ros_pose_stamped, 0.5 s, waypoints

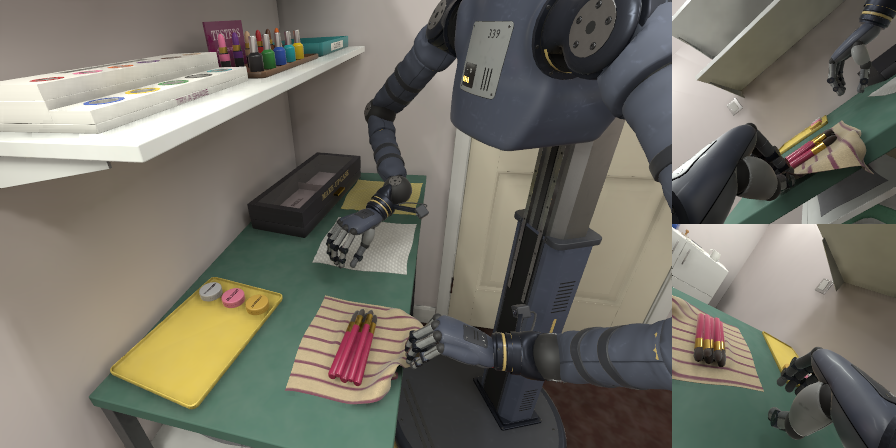R 371 -43 522, 43 26 -87, 74 45 50, 29, tips 15 24 125, 21 69 125, 4 69 125, -13 69 122, -27 71 109. L 295 202 489, 67 -32 -67, -61 29 -74, 0, tips 13 -38 125, 18 -49 125, 5 -47 125, -12 -47 122, -28 -49 110. Base. Camera 476 633 1021, -11 -86 -50, -99 16 -6
right_pose: {position: {x: 0.3706, y: -0.0435, z: 0.5221}, orientation: {x: 0.475, y: 0.841, z: 0.226, w: 0.125}}
right_gripper: {position: 0.0293}
right_thumb: {thumb_x: 0.0152, thumb_y: 0.0243, thumb_z: 0.1245}
right_index: {index_x: 0.0211, index_y: 0.0689, index_z: 0.1255}
right_middle: {middle_x: 0.0039, middle_y: 0.0685, middle_z: 0.1254}
right_ring: {ring_x: -0.0128, ring_y: 0.0693, ring_z: 0.1216}
right_little: {little_x: -0.0274, little_y: 0.0712, little_z: 0.1094}
left_pose: {position: {x: 0.2952, y: 0.2022, z: 0.4893}, orientation: {x: -0.489, y: 0.773, z: -0.341, w: 0.215}}
left_gripper: {position: 0.0000}
left_thumb: {thumb_x: 0.0130, thumb_y: -0.0382, thumb_z: 0.1252}
left_index: {index_x: 0.0182, index_y: -0.0486, index_z: 0.1248}
left_middle: {middle_x: 0.0045, middle_y: -0.0471, middle_z: 0.1250}
left_ring: {ring_x: -0.0120, ring_y: -0.0471, ring_z: 0.1216}
left_little: {little_x: -0.0276, little_y: -0.0486, little_z: 0.1096}
base: {forward: 0.0000, left: 0.0000, turn_left: 0.000}

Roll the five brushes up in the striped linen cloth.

right_pose: {position: {x: 0.3705, y: -0.0435, z: 0.5221}, orientation: {x: 0.475, y: 0.841, z: 0.226, w: 0.125}}
right_gripper: {position: 0.0298}
right_thumb: {thumb_x: 0.0151, thumb_y: 0.0245, thumb_z: 0.1245}
right_index: {index_x: 0.0210, index_y: 0.0684, index_z: 0.1253}
right_middle: {middle_x: 0.0039, middle_y: 0.0690, middle_z: 0.1254}
right_ring: {ring_x: -0.0127, ring_y: 0.0695, ring_z: 0.1216}
right_little: {little_x: -0.0271, little_y: 0.0714, little_z: 0.1094}
left_pose: {position: {x: 0.2872, y: 0.2054, z: 0.4586}, orientation: {x: -0.462, y: 0.737, z: -0.417, w: 0.265}}
left_thumb: {thumb_x: 0.0177, thumb_y: -0.0625, thumb_z: 0.1159}
left_index: {index_x: 0.0193, index_y: -0.0361, index_z: 0.1203}
left_middle: {middle_x: 0.0046, middle_y: -0.0424, middle_z: 0.1229}
left_ring: {ring_x: -0.0125, ring_y: -0.0474, ring_z: 0.1216}
left_little: {little_x: -0.0275, little_y: -0.0494, little_z: 0.1096}
base: {forward: 0.0001, left: 0.0000, turn_left: 0.000}
